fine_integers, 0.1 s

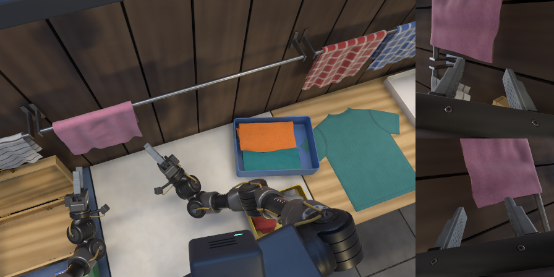R 580 19 280, 76 37 54, -57 -2 82, 58. L 597 267 279, 77 -35 53, 57 2 -82, 58. Camera 111 13 1284, 37 -18 -91, -42 -91 0
58007,1913,27991,4850,10325,16177,5778,59707,26700,27922,-4936,10303,-15740,5785

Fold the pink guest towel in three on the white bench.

58687,2167,28375,4853,10325,16178,5778,60357,26417,28403,-4936,10303,-15741,5785
